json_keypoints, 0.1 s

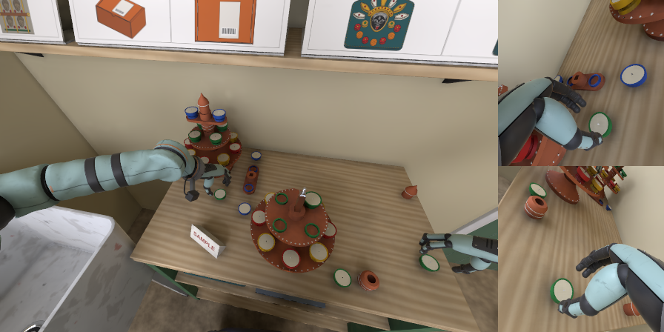R 354 -421 816, 0 0 -100, 64 76 0, 49, tips 13 9 105, 18 70 106, 3 70 105. L 529 121 816, 0 0 -100, -71 70 0, 43, tips 13 -11 104, 17 -67 105, 3 -67 105. Base. Camera 192 4 1290, 67 5 -74, 6 -100 -1
{"right": {"points": [353.7, -421.6, 936.0, 331.6, -447.7, 816.0, 375.9, -395.2, 816.1], "thumb": [12.6, 8.9, 104.8], "index": [18.3, 70.4, 105.8], "middle": [3.2, 70.2, 105.4]}, "left": {"points": [529.1, 120.9, 936.0, 506.6, 143.3, 816.0, 551.4, 98.9, 815.9], "thumb": [12.6, -11.4, 104.5], "index": [17.5, -67.2, 105.4], "middle": [3.1, -66.9, 105.3]}, "base": [0.0, 0.0, 0.000]}

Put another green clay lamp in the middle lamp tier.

{"right": {"points": [354.4, -420.2, 915.3, 333.0, -445.7, 795.2, 376.0, -394.6, 795.3], "thumb": [12.7, 9.5, 104.8], "index": [17.3, 69.4, 105.8], "middle": [3.3, 69.2, 105.4]}, "left": {"points": [529.1, 120.8, 936.0, 506.6, 143.3, 816.0, 551.5, 98.7, 815.9], "thumb": [12.7, -11.5, 104.5], "index": [17.4, -67.1, 105.4], "middle": [3.1, -66.6, 105.3]}, "base": [0.1, 0.1, 0.000]}
